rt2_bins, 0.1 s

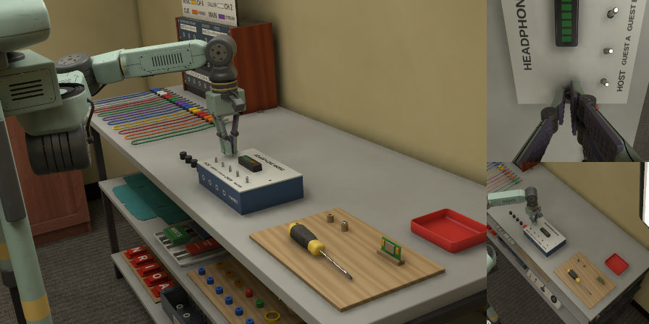R 664 135 81, 0 0 -100, -100 6 0, 6. Base. Camera -8 -1182 576, 44 83 -34, 86 -50 -8

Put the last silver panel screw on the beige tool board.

0 128 128 130 128 128 128 254 128 128 128
